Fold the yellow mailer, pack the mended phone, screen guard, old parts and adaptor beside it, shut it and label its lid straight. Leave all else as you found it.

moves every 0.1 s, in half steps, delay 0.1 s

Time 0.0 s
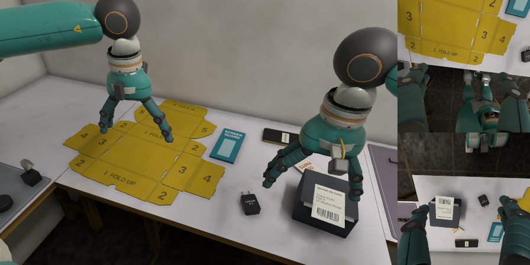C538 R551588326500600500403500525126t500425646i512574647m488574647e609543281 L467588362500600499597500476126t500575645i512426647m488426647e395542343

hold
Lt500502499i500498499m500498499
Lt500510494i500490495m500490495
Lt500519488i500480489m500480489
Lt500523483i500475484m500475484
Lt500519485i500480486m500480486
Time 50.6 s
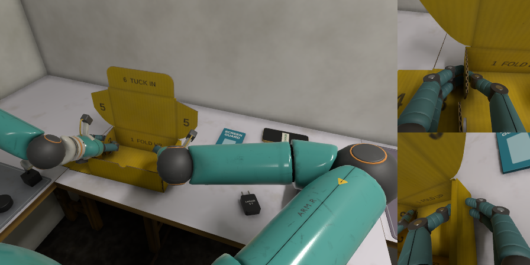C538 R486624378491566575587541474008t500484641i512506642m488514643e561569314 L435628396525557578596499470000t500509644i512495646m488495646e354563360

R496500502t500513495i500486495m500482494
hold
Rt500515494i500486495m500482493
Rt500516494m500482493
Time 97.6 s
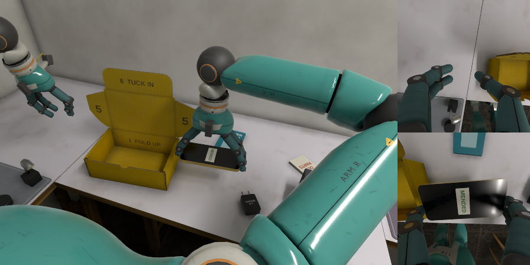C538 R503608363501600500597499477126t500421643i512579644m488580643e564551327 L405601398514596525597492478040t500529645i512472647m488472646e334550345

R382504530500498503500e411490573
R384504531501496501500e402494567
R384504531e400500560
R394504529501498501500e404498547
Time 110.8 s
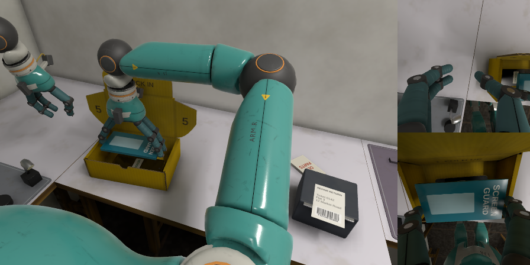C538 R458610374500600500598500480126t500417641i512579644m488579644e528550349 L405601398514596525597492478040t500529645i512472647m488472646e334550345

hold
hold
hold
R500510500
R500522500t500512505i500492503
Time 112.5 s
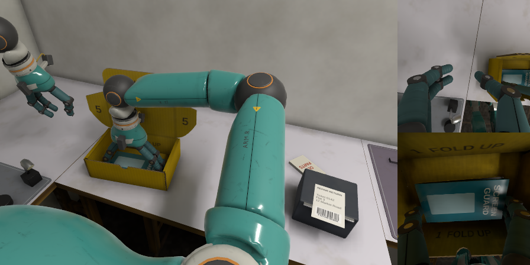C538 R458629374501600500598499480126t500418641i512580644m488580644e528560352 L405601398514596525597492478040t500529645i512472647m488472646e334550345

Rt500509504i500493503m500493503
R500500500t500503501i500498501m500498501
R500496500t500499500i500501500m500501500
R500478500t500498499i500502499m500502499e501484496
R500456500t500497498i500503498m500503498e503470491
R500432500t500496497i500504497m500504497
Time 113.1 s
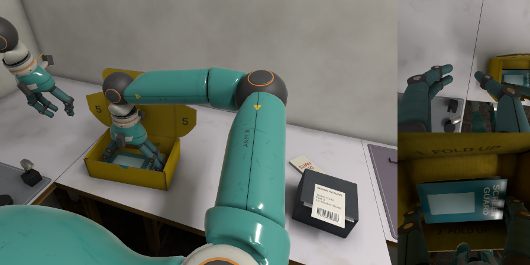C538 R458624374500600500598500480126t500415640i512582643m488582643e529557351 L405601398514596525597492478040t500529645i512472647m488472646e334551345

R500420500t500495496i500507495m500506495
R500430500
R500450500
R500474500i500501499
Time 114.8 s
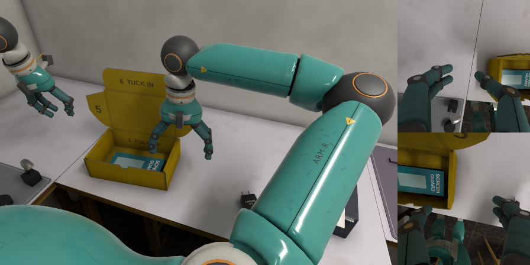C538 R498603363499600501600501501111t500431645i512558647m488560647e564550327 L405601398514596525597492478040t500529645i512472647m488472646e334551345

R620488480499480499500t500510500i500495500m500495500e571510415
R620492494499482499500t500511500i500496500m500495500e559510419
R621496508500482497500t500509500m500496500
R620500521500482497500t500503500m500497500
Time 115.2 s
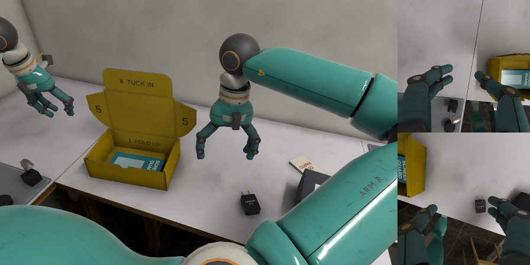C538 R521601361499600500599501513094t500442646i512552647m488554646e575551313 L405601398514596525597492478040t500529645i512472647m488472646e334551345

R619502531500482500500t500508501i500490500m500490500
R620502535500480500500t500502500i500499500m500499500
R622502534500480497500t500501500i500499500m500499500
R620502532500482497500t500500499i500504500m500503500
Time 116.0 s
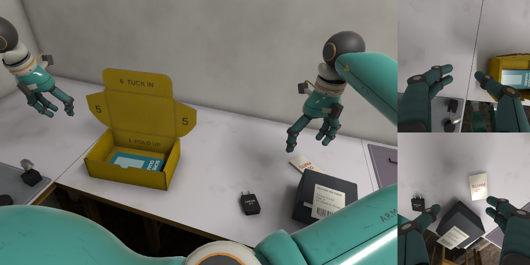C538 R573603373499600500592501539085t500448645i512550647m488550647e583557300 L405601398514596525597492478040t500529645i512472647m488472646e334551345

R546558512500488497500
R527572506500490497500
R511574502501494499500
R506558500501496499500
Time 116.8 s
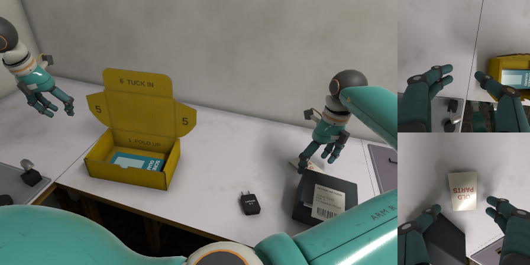C538 R582624375501600500588500548085t500448645i512550647m488550647e584563301 L405601398514596525597492478040t500529645i512472647m488472646e334550345

hold
Rt500505500i500496500m500496500
R500504500i500497500m500497500
R499508501t500513500i500492500m500492500
R497516503t500501500i500498500m500498500
R497522503t500508500i500493500m500493500
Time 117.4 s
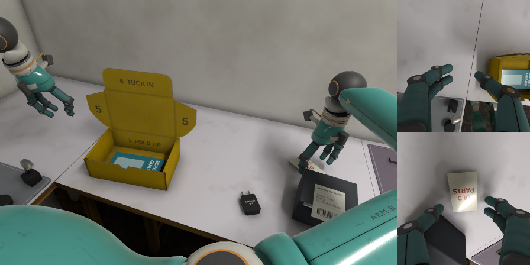C538 R582625376500600500588500548071t500457645i512545647m488545647e584564301 L405601398514596525597492478040t500529645i512472647m488472646e334550345

R499528504t500496500i500501500m500501500
R499528504
R497522503t500496500
R497514503
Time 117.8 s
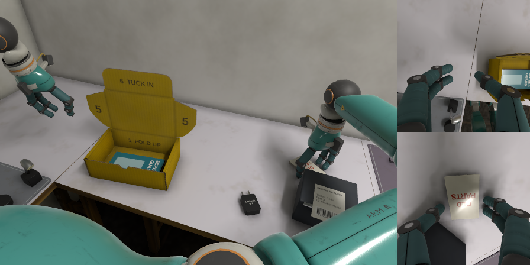C538 R582631376501600500588499548073t500454645i512545647m488544646e584566302 L405601398514596525597492478040t500529645i512472647m488472646e334550345

R499512501
Rt500499500
hold
Rm500502500
Rt500504500i500496500m500496500
R499510501t500512500i500488500m500488500
R499508501
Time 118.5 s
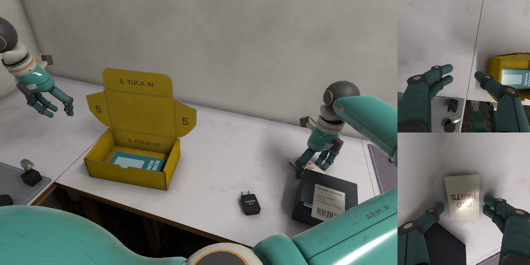C538 R582631376501600500588499548071t500455645i512543646m488543646e584566302 L405601398514596525597492478040t500529645i512472647m488472646e334550345

R499504501t500512500i500488500m500488500
R500500500t500512500i500488500m500488500
R500498500t500512500i500489500m500489500
R500496500t500502500i500499500m500499500
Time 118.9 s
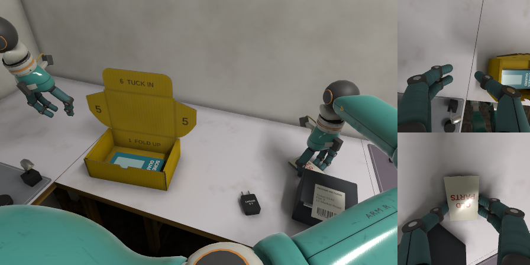C538 R582630377501600500588500548052t500464646i512533647m488533647e584566302 L405601398514596525597492478040t500529645i512472647m488472646e334550345

Rt500506499i500498499m500497499
Rt500509497i500495498m500495498
Rt500509498
Rt500510498i500492499m500492499
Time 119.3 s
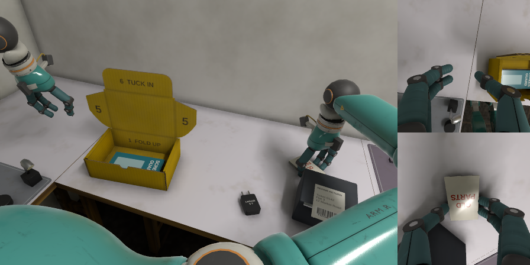C538 R582630377501600500588500548052t500465645i512534646m488534646e584566302 L405601398514596525597492478040t500529645i512472647m488472646e334550345

R500498500
R500488500
R500476500
R500456500
R497436500e494474500
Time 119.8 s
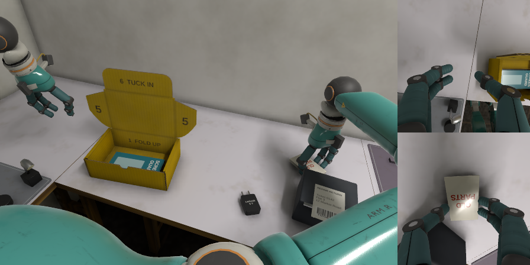C538 R582626377500600500588500548052t500465645i512534647m488534647e584564302 L405601398514596525597492478040t500529645i512472647m488472646e334550345

R493414502
R486402498
R464416491499504501500
R443438485499508501500
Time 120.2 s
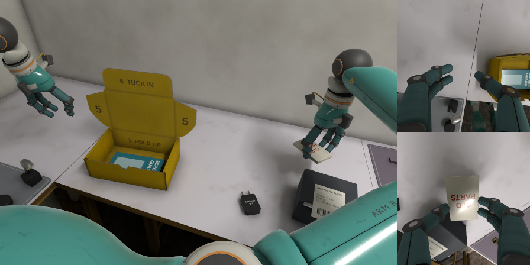C538 R579607376500600500588500548052t500465645i512534647m488534647e582558302 L405601398514596525597492478040t500529645i512472647m488472646e334551345

R416466476500514500500
R394486470500518500500
R384498466499518501500
R383500465499520501500
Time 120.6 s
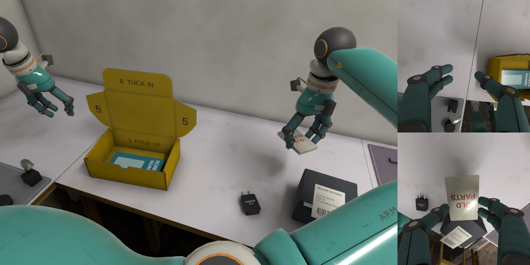C538 R559601371501600500593499538052t500465645i512534647m488534647e582556301 L405601398514596525597492478040t500529645i512472647m488472646e334551345

R383502465499520501500e489486517
R383502467499520501500e484482526
R381500469500520503500
R383502470500520503500
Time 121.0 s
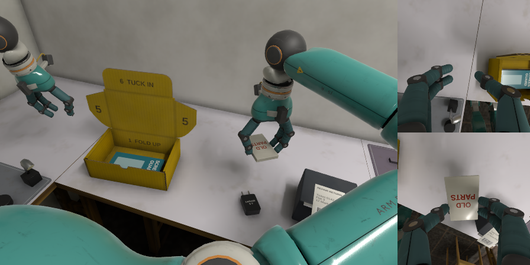C538 R534601364501600500597499524052t500465645i512534647m488534647e579553307 L405601398514596525597492478040t500529645i512472647m488472646e334551345

R385504480499520501500
R384508493499520501500
R381510510499520501500e435484582
R383514523500520500500e428484580
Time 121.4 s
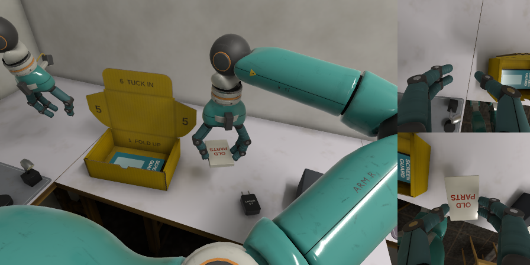C538 R508602361500600500600500509052t500465645i512534647m488534647e568550323 L405601398514596525597492478040t500529645i512472647m488472646e334551345

R384518528501520501500e417492581
R385518530500520503500e413496572
R384518531500520503500e405498567
R385516532500520500500e399496559
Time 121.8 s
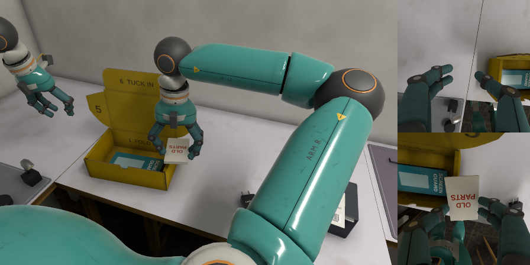C538 R486606366500600500600500496052t500465645i512534647m488534647e554549336 L405601398514596525597492478040t500529645i512472647m488472646e334550345

R396516529500518500500
R412514524501516501500
R438510516501510501500
R464504510501506501500
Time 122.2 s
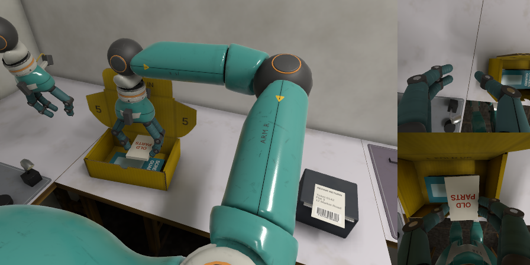C538 R461609373500600499598499481052t500465645i512534647m488534647e530550348 L405601398514596525597492478040t500529645i512472647m488472646e334550345

R485502505
hold
hold
hold
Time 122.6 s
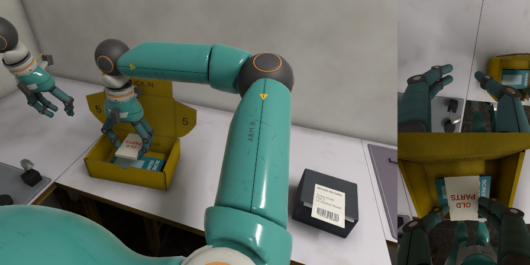C538 R458610374500600500598500480052t500465645i512534647m488534647e528550348 L405601398514596525597492478040t500529645i512472647m488472646e334550345

R500500500
R500506500
R500518503
R500534503
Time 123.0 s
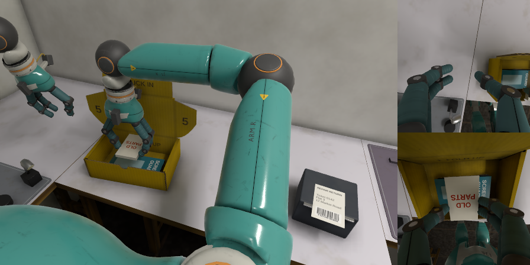C538 R458612374500600500598500480052t500465645i512534647m488534647e528551349 L405601398514596525597492478040t500529645i512472647m488472646e334550345

R501548501
R500552500
R500548500
R500536500
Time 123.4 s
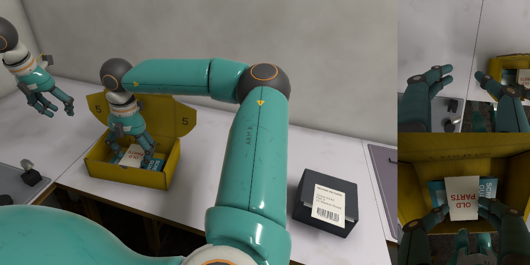C538 R458622374500600500598500480052t500465645i512534647m488534647e529556351 L405601398514596525597492478040t500529645i512472647m488472646e334550345

R500524500
R500512500
R500504500
hold
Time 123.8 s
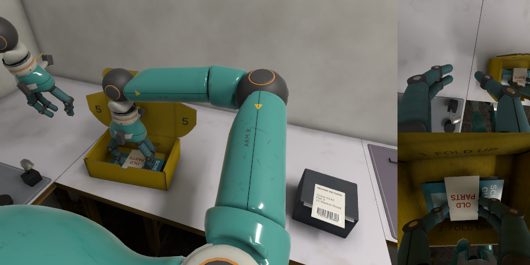C538 R458625374500600500598500480052t500465645i512534647m488534647e529558351 L405601398514596525597492478040t500529645i512472647m488472646e334550345

hold
Rt500505499i500496499m500496499
R500496500t500501500i500500501m500499500
R500480500t500498500i500502500m500502500
R500460500t500497500i500503500m500503500
R500438500t500496500i500504500m500504500e497460489
R500424500t500493500i500508500m500508500e495458487
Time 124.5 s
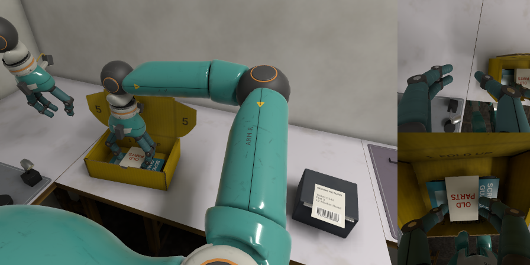C538 R458617374500600500598500480058t500462645i512537647m488536647e529553350 L405601398514596525597492478040t500529645i512472647m488472646e334550345

R500432500e497466489
R500452500m500505500
R500474500
hold
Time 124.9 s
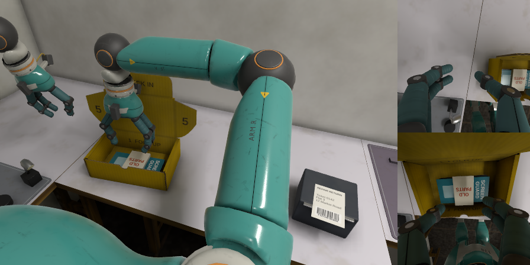C538 R458606374500600500598500480070t500456645i512543647m488543647e528548348 L405601398514596525597492478040t500529645i512472647m488472646e334550345

hold
hold
R515500495500498500500t500502500i500499500m500498500
R536502490500496500500t500506500i500496500m500496500
R567502483500492500500t500502500i500499500m500499500
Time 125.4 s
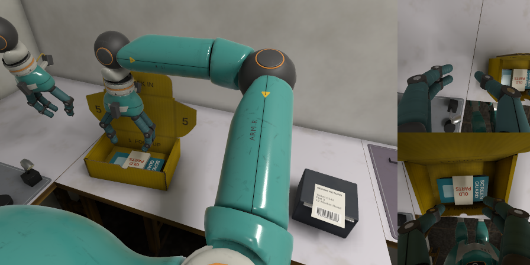C538 R460606374500600500598500481069t500456645i512543647m488542647e532548347 L405601398514596525597492478040t500529645i512472647m488472646e334550345

R592502474500488500500i500499500
R611502469500486500500t500498500
R615502468500484500500e601506441
R615502468499484499500e598508433
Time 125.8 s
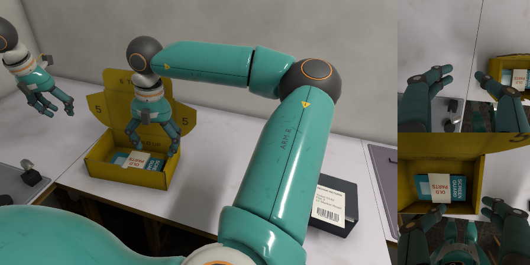C538 R478606369500600500599500488066t500458645i512541647m488541647e548549340 L405601398514596525597492478040t500529645i512472647m488472646e334550345

R615504468499486499500e591510426
R616504466499486499500e586512416
R615504462499484499500e580512408
R607506452499484499500
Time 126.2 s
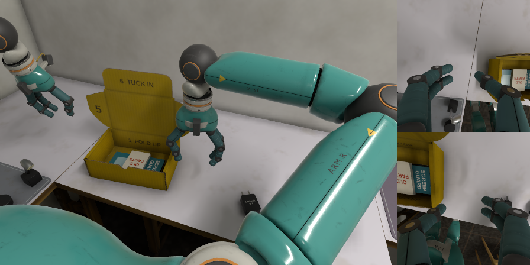C538 R506607360500600500600500501066t500458645i512541647m488541647e572552318 L405601398514596525597492478040t500529645i512472647m488472646e334551345

R600512443501486499500
R586526443501488499500
R570538451499488499500
R551552466499492499500
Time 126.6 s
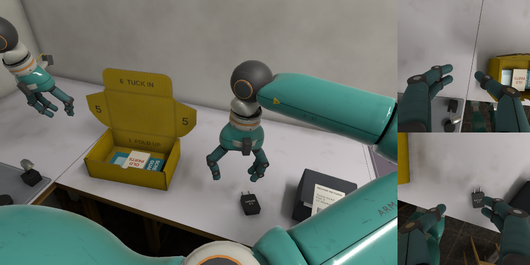C538 R527611348500600501599500512066t500458645i512541647m488541647e584556296 L405601398514596525597492478040t500529645i512472647m488472646e334550345

R535560480500496500500
R522548491499496499500
R514532494
R506516497
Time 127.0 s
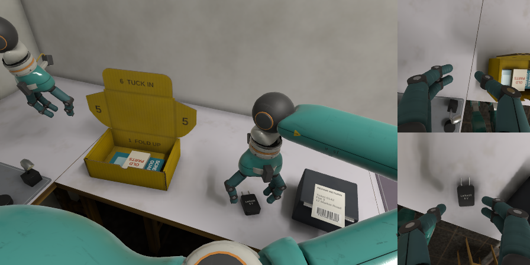C538 R534622344500600500599500516066t500458645i512541647m488541647e586559290 L405601398514596525597492478040t500529645i512472647m488472646e334550345

hold
hold
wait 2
R500504503t500505500i500495500m500495500
R500510503
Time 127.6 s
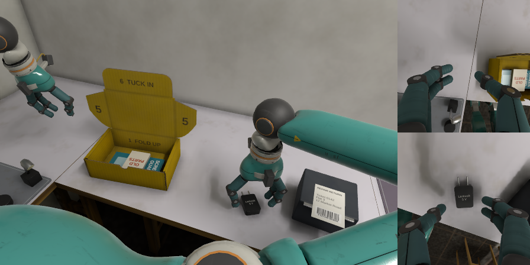C538 R534624344501600500599500516066t500458645i512541647m488541647e586559290 L405601398514596525597492478040t500529645i512472647m488472646e334550345

R500518503t500505500m500495500
R500524503t500503500
R500522503t500508499i500494499m500494499
R500516503t500502500i500498500m500498500
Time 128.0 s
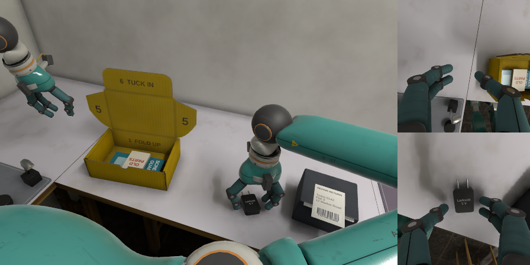C538 R534628344501600500599500516055t500464645i512536647m488536647e586560291 L405601398514596525597492478040t500529645i512472647m488472646e334550345

R500508503t500499500m500499500
Ri500502500m500502500
hold
Rm500501500
Rt500504500i500495500m500496500
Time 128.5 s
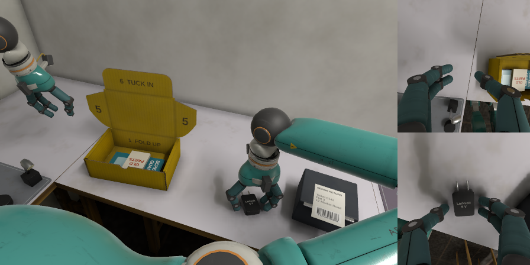C538 R534629345500600500599500516055t500463645i512536647m488535646e586560292 L405601398514596525597492478040t500529645i512472647m488472646e334550345

Rt500512500i500488500m500488500
Ri500488500
Rt500512500i500488500m500488500
Rt500512500i500488500m500488500
Rt500502500i500499500m500499500
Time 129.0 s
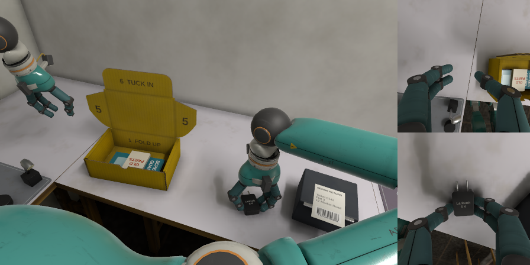C538 R534629345500600500599500516034t500474646i512525647m488525647e586560292 L405601398514596525597492478040t500529645i512472647m488472646e334550345

Rt500505498i500497498m500498498
Rt500508496i500495497m500495497
Ri500493498
Rt500510497i500492498m500492498
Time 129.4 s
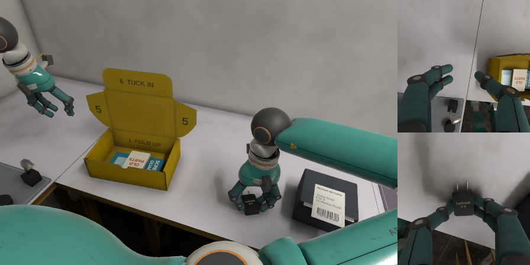C538 R534629345500600500599500516033t500475645i512525647m488525646e586560292 L405601398514596525597492478040t500529645i512472647m488472646e334550345

hold
Rt500509498
hold
hold
R500490500
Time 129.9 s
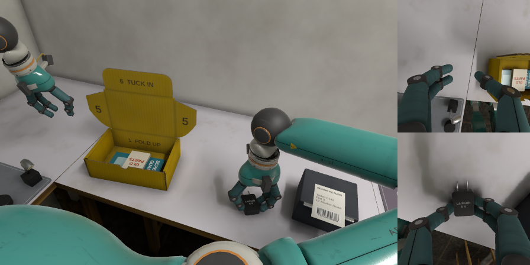C538 R534629345500600500599500516033t500475645i512525647m488525646e586560292 L405601398514596525597492478040t500529645i512472647m488472646e334550345

R500478500
R496458502
R492440503
R476426511e491474516
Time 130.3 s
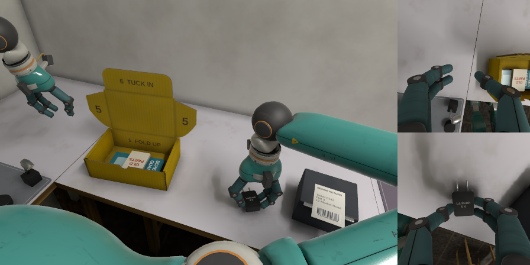C538 R534623345500600500599500516033t500475645i512525647m488525646e585558291 L405601398514596525597492478040t500529645i512472647m488472646e334550345

R460424523500502500500
R438442540500508500500
R417468554499512501500
R404486556499514501500
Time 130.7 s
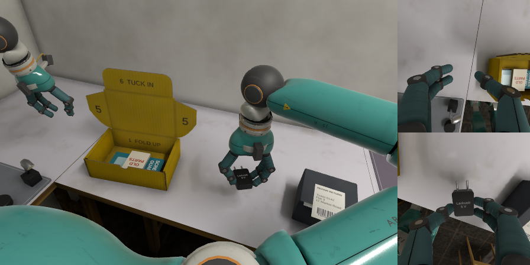C538 R523609351500600500599500512033t500475645i512525647m488525646e579554307 L405601398514596525597492478040t500529645i512472647m488472646e334551345

R399496550500516500500
R391502541501516501500e427484593
R387504534501516501500
R386504531501516501500
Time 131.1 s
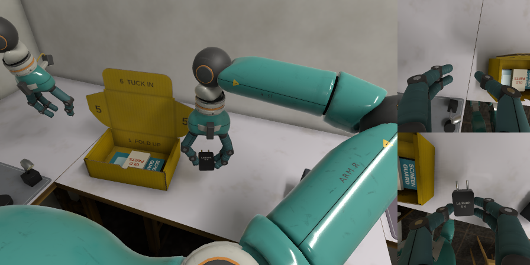C538 R500608362500600500600500500033t500475645i512525647m488525646e563551328 L405601398514596525597492478040t500529645i512472647m488472646e334550345

R386506531500516500500
R385504532500516500500
R388504530501516501500e401490553
R400504525501514501500
